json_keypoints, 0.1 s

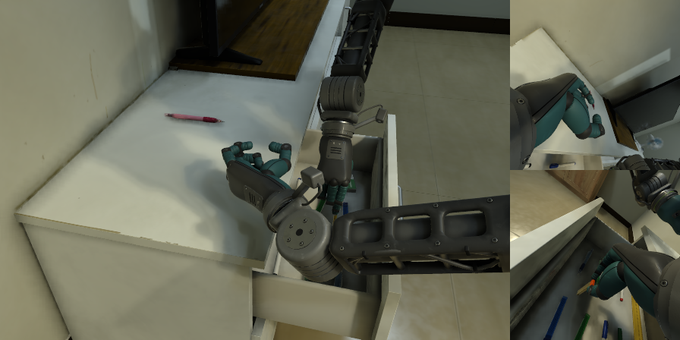R 221 27 357, -2 3 -100, 1 100 3, 7, tips 15 30 125, 15 61 126, 6 44 68, -10 41 60. L 353 133 549, 1 -100 6, -100 0 9, 14, tips 18 -26 107, 17 -67 108, 7 -43 74, -10 -40 66. Camera 229 710 918, 19 -79 -58, -97 -23 0
{"right": {"points": [223.1, 23.4, 477.3, 221.1, 13.5, 357.0, 221.3, 40.7, 357.8], "thumb": [14.9, 30.1, 124.5], "index": [15.4, 60.6, 125.9], "middle": [6.4, 44.0, 67.7], "ring": [-10.0, 41.2, 60.0]}, "left": {"points": [352.6, 252.8, 542.1, 336.5, 133.0, 550.6, 370.5, 133.1, 547.6], "thumb": [17.7, -26.2, 106.8], "index": [17.5, -67.2, 107.7], "middle": [6.6, -43.4, 73.8], "ring": [-9.9, -40.4, 65.5]}}

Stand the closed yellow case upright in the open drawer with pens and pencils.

{"right": {"points": [223.1, 23.5, 477.4, 221.0, 9.3, 357.0, 221.3, 45.3, 358.1], "thumb": [14.9, 25.7, 124.1], "index": [14.9, 68.1, 125.4], "middle": [6.4, 43.9, 69.5], "ring": [-10.0, 40.2, 63.4]}, "left": {"points": [352.5, 252.8, 542.0, 336.2, 133.0, 550.6, 370.5, 133.1, 547.6], "thumb": [17.6, -26.4, 107.3], "index": [17.6, -67.2, 107.7], "middle": [6.7, -43.4, 74.0], "ring": [-9.9, -40.2, 65.2]}}
